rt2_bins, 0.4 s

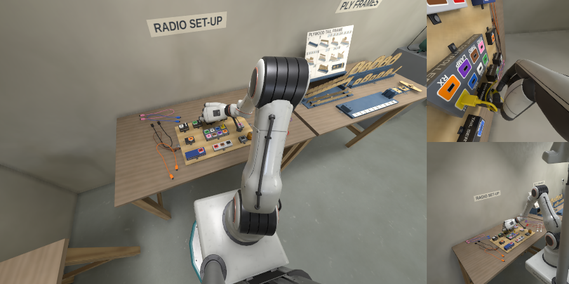R 682 6 58, 75 9 -65, -5 100 8, 0, tips 27 51 155, 26 80 157, 9 65 88, -15 61 79, -32 59 72. Base. Camera 12 138 715, 57 -14 -81, -25 -97 0

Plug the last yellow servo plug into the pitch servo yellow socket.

0 128 128 129 128 128 128 255 128 130 127 128 126 126 128 128 128 128 128 128 128 128 128 128 128 128
